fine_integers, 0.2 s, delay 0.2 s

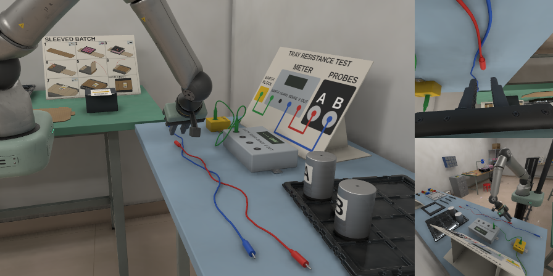R 491 29 851, -7 70 -71, -99 -10 0, 24. Camera 253 -1042 1192, 28 91 -32, 96 -29 0
49060,2897,85122,-18641,16788,7659,2362

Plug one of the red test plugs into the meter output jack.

49084,2899,83799,-18657,16797,7654,2362
